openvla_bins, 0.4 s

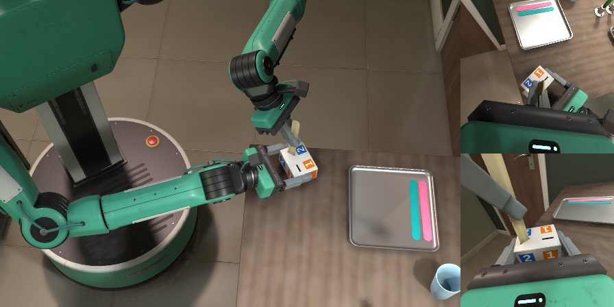R 157 20 1371, 89 -22 39, 40 79 -47, 80. L 144 -30 1316, 48 67 56, -53 73 -42, 1. Camera 1231, -3 -50 -86

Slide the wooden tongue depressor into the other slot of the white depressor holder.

128 128 128 128 128 128 162 129 131 134 128 128 128 0
